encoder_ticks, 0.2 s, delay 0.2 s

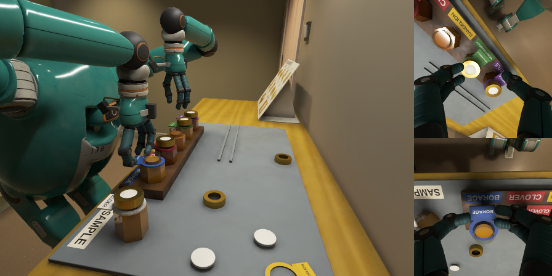R joints 134 81 -90 133 -70 81 159, 372 -180 78, -1 0 -100, -14 99 1, 36, tips 0 -27 130, 12 25 131, -12 25 131. L joints 124 62 -58 127 -63 100 -121, 344 98 152, 0 1 -100, -78 62 0, 65, tips 0 42 145, 12 -40 146, -12 -40 146. Torso joints 376. Base. Camera 664 -628 330, -26 90 -36, 96 29 2
3568,2973,1021,3563,1254,2968,3859,36,0,-27,130,12,25,131,-12,25,131,3459,2751,1383,3497,1328,3187,676,65,0,42,145,12,-40,146,-12,-40,146,376,0,0,2048

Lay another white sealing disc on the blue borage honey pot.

3575,3002,1051,3474,1291,3036,3693,45,0,-31,130,12,30,131,-12,30,131,3459,2751,1382,3496,1328,3187,676,65,0,42,145,12,-40,146,-12,-40,146,376,0,0,2048
